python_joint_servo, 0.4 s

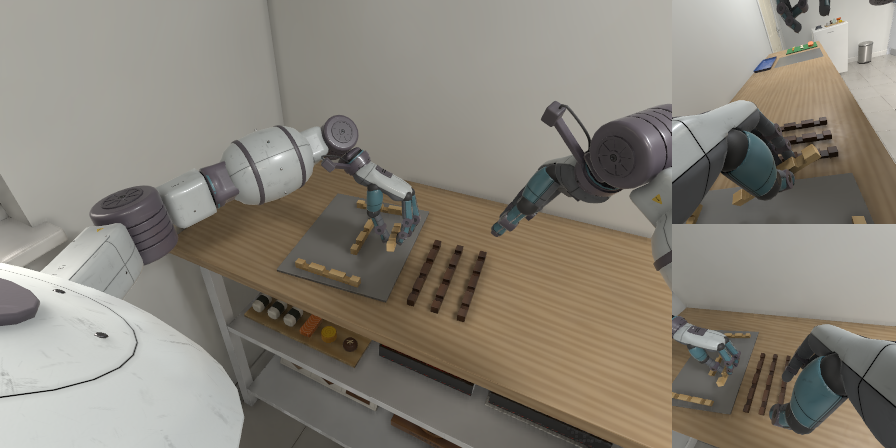R joints 108 53 -56 104 -97 78 -112, 766 -173 268, -14 56 -82, 97 -10 -23, 23, tips 21 28 153, 22 88 155, 9 54 92. L joints 113 29 -79 62 121 -72 -43, 864 56 100, -25 -16 -95, -27 96 -9, 11, tips 21 -42 153, 34 -73 155, 9 -74 154. Torso joints 389. Base. Camera 129 -189 710, 71 37 -60, 43 -90 -6
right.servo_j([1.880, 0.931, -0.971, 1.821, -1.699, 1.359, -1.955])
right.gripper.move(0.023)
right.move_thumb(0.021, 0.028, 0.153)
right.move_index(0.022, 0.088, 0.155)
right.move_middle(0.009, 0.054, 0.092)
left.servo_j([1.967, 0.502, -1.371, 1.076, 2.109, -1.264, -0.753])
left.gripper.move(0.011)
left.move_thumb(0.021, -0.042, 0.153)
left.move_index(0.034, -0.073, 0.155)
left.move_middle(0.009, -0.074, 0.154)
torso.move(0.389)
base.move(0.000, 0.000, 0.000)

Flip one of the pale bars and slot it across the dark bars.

right.servo_j([1.788, 0.852, -0.943, 1.685, -1.654, 1.213, -1.898])
right.move_thumb(0.022, 0.028, 0.153)
right.move_index(0.022, 0.088, 0.154)
right.move_middle(0.009, 0.055, 0.093)
left.servo_j([1.933, 0.462, -1.307, 0.909, 2.234, -1.242, -0.450])
left.gripper.move(0.000)
left.move_thumb(0.022, -0.054, 0.150)
left.move_index(0.033, -0.067, 0.153)
left.move_middle(0.009, -0.069, 0.152)
